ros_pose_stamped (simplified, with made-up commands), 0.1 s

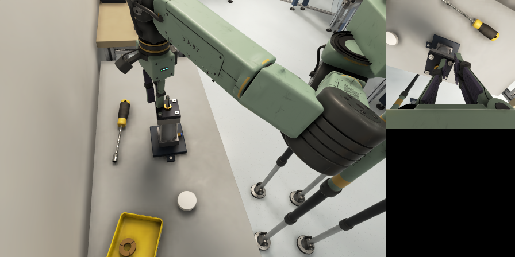R 680 92 164, 0 0 -100, 62 -79 0, 16. Base. Camera 575 513 584, 1 -63 -78, -99 -11 8
pose: {position: {x: 0.6798, y: 0.0916, z: 0.1639}, orientation: {x: 0.945, y: 0.326, z: -0.001, w: 0.002}}
gripper: {position: 0.0156}
base: {forward: 0.0000, left: 0.0000, turn_left: 0.000}

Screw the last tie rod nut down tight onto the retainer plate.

pose: {position: {x: 0.6794, y: 0.0919, z: 0.1639}, orientation: {x: 0.829, y: 0.560, z: 0.000, w: 0.003}}
base: {forward: -0.0002, left: 0.0001, turn_left: 0.000}
